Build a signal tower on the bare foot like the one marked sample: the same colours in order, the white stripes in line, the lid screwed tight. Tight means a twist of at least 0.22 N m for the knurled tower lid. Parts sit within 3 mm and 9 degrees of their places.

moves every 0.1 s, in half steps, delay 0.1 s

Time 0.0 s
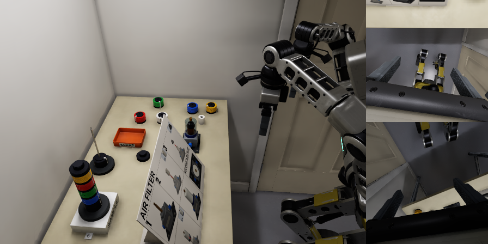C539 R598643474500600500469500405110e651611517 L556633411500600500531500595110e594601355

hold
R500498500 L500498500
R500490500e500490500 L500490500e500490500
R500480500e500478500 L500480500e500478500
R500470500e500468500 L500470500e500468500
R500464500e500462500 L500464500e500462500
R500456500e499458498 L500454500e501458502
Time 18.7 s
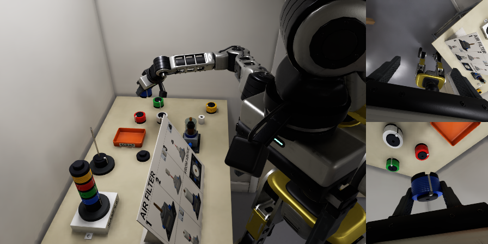C539 R449662506454577545431500428055e547620491 L525574299500600500449500586110e592542291

R486482399498440501500e513500500
R491484394498440501500e506498500
R497486392500438500500e504498501
R499488393500440500500e498496501
R500490410500448500500e492494501
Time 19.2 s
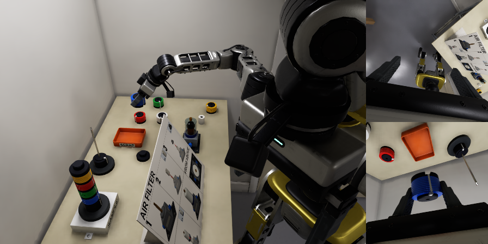C539 R445656475436577508488500401055e549619491 L525574299500600500449500586110e592542291

R499492431500460500500e487498500
R500494460500478500500
hold
R500500500
hold
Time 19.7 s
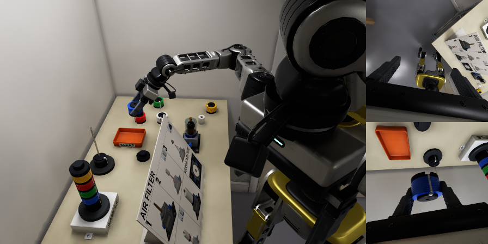C539 R445654460437576489518500402055e547619491 L525574299500600500449500586110e592542291

hold
hold
R480500492
R457500483
R434502473500498500500
R424502468
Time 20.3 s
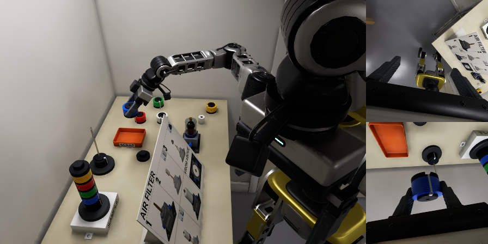C539 R439655457437577489518500402055e542617491 L525574299500600500449500586110e593542291

R421500464500498500500e414488480
R419500465
R417498466
R421500464500498500500
R433500469
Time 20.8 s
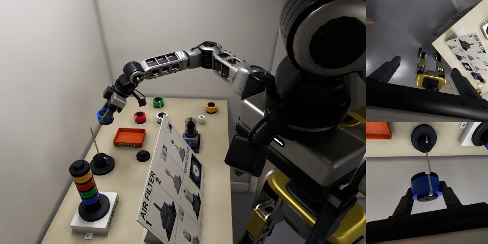C539 R416655448437577487520500402055e519612485 L525574299500600500449500586110e593542291

R446500477
R463502484
R475506489
R486512496
R494516500
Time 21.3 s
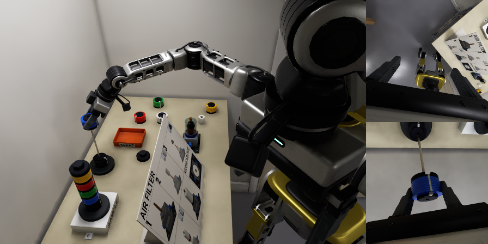C539 R405656442437577487520500402055e506608477 L525574299500600500449500586110e593542291

R500516500
R502516499
R500516500
R500514500
R500508500
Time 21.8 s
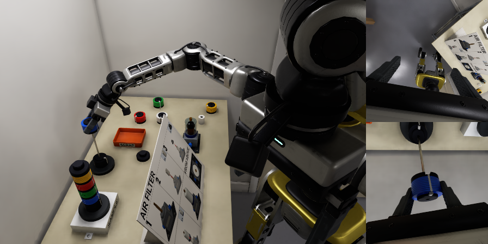C539 R405661443437577487520500402055e505609477 L525574299500600500449500586110e593542291

hold
hold
R500518500
R500538500
R500556500
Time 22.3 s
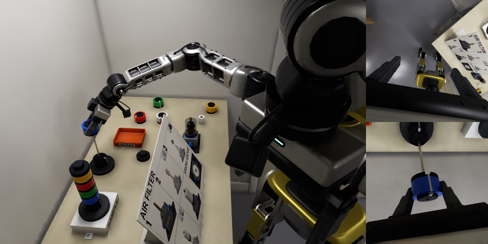C539 R405664442437577487520500402055e505609476 L525574299500600500449500586110e593542291

R500566500
R500572500
R500572500
R502572499
R500568500
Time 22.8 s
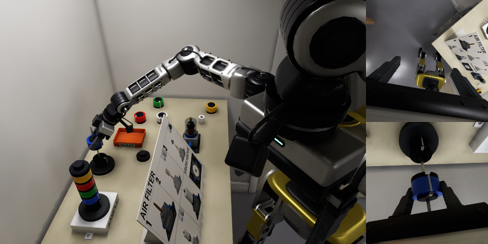C539 R404683443437577487520500402055e501611473 L525574299500600500449500586110e593542291

R500558500e479506480
R502546499
R500530500
R500522500
R500516500
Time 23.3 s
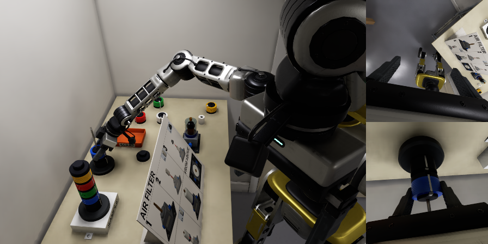C539 R405696442437577487520500402055e496613468 L525574299500600500449500586110e593542291

R500512500
hold
hold
hold
R500502500500498500531
R504500501
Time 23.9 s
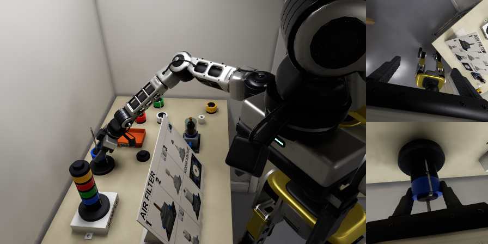C539 R404698442437576487520500402055e495614467 L525574299500600500449500586110e593542291

R518488505
R536474507
R553464514500504500500
R561458518501506497500
R557458528502514493500
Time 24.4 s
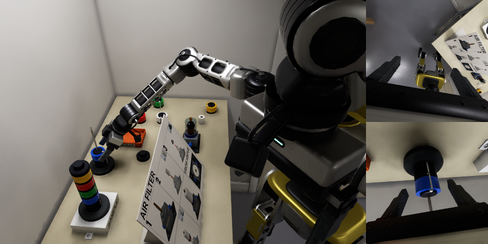C539 R412693444437576487520500402086e503612474 L525574299500600500449500586110e593542291

R548458539501526489500
R537462551500538485500
R528464560498548482500
R522466567497558478500
R521466571495562477500
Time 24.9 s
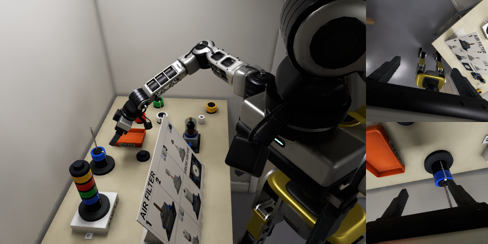C539 R424682456444583504492500400086e515610483 L525574299500600500449500586110e593542291

R521464571492564475500
R520464569490564476500
R519464565487564479500
R518464563484564482500
R518466562482564483500
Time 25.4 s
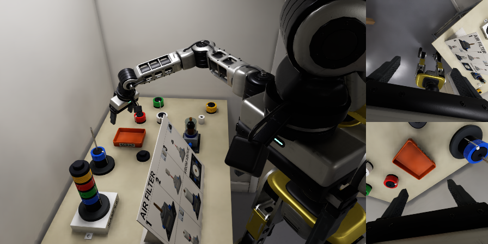C539 R430672475473594522436500423086e513609482 L525574299500600500449500586110e593542291

R518468562481564485500
R519472559479564488500
R522480556478564490500
R524486553477562495500
R523492551478562497500
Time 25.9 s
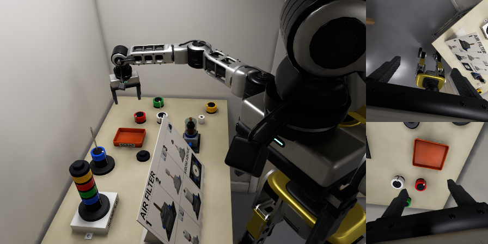C539 R435664492497599511403500474086e509609479 L525574299500600500449500586110e593542291

R525500551477562499500
R524506549478564503500
R526514548479564507500
R527520546478562509500
R529526545478562511500e536512522 Le501500502
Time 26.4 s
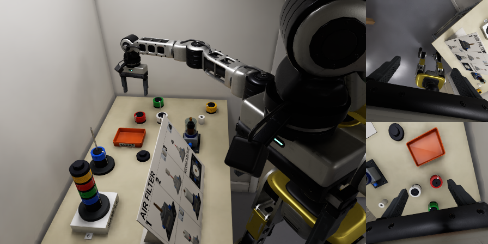C539 R442665505496599490406500534086e509609479 L525574299500600500449500586110e593542291

R529532545482564514500
R531540545482564516500
R534544548483564518500
R532544546486564521500
R532544548490562522500
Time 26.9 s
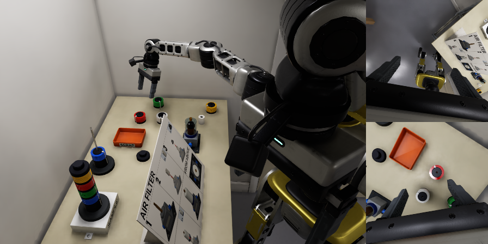C539 R450674518473594481442500582086e523613486 L525574299500600500449500586110e593542291

R533542550493562523500e585530517
R533542550495564525500
R534542552497564524500
R534542554502562525500
R535542556504562524500
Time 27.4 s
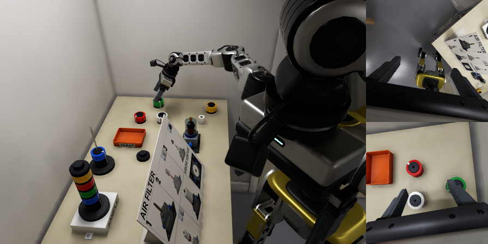C539 R459686532446584500500500600086e544619491 L525574299500600500449500586110e593542291

R537542555505562523500
R532534548508554518500
R526526536507540515500
R512514519503522510500
hold
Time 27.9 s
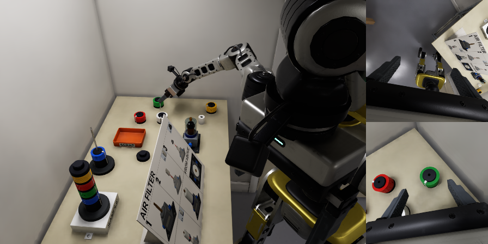C539 R468696545439572534549500587086e550616491 L525574299500600500449500586110e593542291

hold
hold
R482518510502500499500
R464538520
R457544522
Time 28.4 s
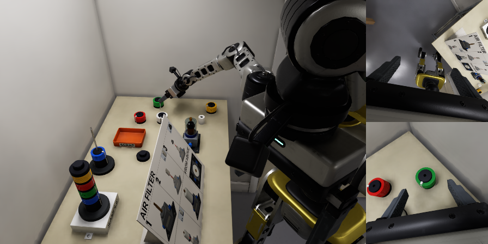C539 R467699547440571537552500585086e548618491 L525574299500600500449500586110e593542291

R463540522
R470530518
R476524512e455556470
R482520510e460542473
R490518507e464526478
